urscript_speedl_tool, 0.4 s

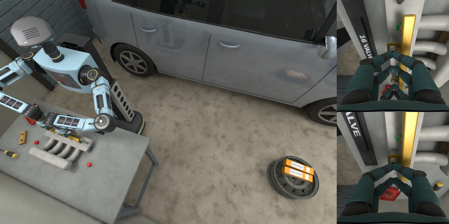R -867 992 458, -18 98 8, -39 0 -92, 0, tips 18 -4 130, 19 6 130, -19 6 130, -19 -4 130. L -725 992 403, -18 98 8, -39 0 -92, 0, tips 18 5 130, 19 -6 130, -19 -3 130, -19 7 131. Base. Camera 1950, -6 88 47, 100 6 0

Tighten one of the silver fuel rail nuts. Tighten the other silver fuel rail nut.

speedl(in_tool([0.016, -0.037, -0.003, 0.46, 0.00, 2.15]), a=5) # right
rq_move(255) # right
set_thumb([0.000, 0.004, 0.000]) # right
set_index([0.000, -0.002, -0.001]) # right
set_middle([0.000, 0.000, 0.000]) # right
set_ring([0.000, 0.000, 0.000]) # right
speedl(in_tool([0.017, -0.036, -0.003, 0.46, 0.01, 2.17]), a=5) # left
rq_move(255) # left
set_thumb([0.000, 0.000, 0.000]) # left
set_index([0.000, 0.000, 0.000]) # left
set_middle([0.000, 0.000, 0.000]) # left
set_ring([0.000, 0.000, 0.000]) # left
set_base([0.000, 0.000, 0.000])
